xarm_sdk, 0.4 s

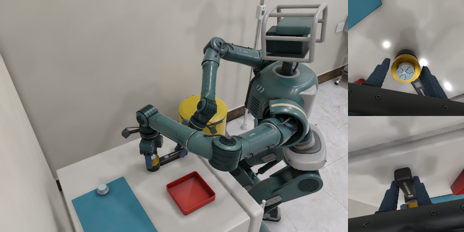R 409 248 24, 45 37 -81, -64 77 0, 30. L 504 326 48, 0 0 -100, -2 -100 0, 63. Base. Camera 242 1095 892, 17 -76 -62, -98 -19 -3
right.set_servo_cartesian([409.2, 248.3, 23.7, -179.7, 35.4, -140.0])
right.set_gripper_position(229)
left.set_servo_cartesian([503.8, 326.2, 47.9, -179.8, -0.2, -1.4])
left.set_gripper_position(485)
base.move(0.0, 0.0, 0.0)

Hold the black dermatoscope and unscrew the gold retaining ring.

right.set_servo_cartesian([408.9, 248.1, 23.8, -179.7, 35.3, -140.0])
right.set_gripper_position(123)
left.set_servo_cartesian([503.8, 326.4, 47.9, -179.8, 0.1, -53.1])
base.move(-0.2, 0.0, 0.0)
